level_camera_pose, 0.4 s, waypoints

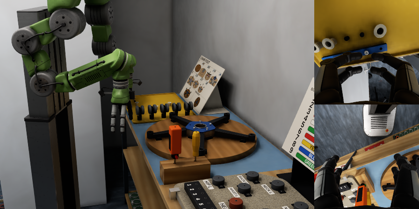R -144 562 1452, 0 100 0, 15 0 99, 126, tips 18 -74 147, 18 74 147, -18 74 147, -18 -74 147. L -201 755 2336, -9 100 0, -3 0 -100, 18, tips 18 17 130, 18 -17 131, -18 -17 131, -18 17 130. Base. Camera 782, 0 32 95, 100 1 0
R464641613500600500515500599126t500500500i500500500m500500500r500500500 L450689834491600500497500400018t500500500i500500500m500500500r500500500 B500500500

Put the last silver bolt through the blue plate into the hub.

L450691834491600501497500400018
